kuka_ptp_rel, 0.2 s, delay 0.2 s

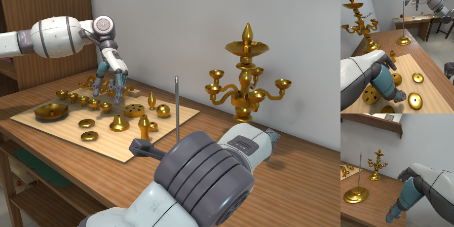R joints 28 44 34 112 85 -79 -9, 603 -498 277, 29 43 -86, 88 23 41, 119, tips 21 -14 152, 30 130 154, 6 130 155. L joints 79 52 -51 80 108 -88 -39, 694 322 120, -42 -12 -90, -38 92 5, 56, tips 22 -6 153, 21 -110 155, 9 -54 93. Torso joints 470. Base. Camera 236 -939 664, 44 79 -42, 86 -50 -3

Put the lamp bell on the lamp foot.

R: PTP_REL {A1 0.01, A2 0.00, A3 -0.03, A4 -0.06, A5 0.00, A6 0.01, A7 -0.04}
L: PTP_REL {A1 -0.26, A2 -0.34, A3 -0.05, A4 -0.53, A5 -0.10, A6 -0.15, A7 -0.66}
L: GRIP(56.0)
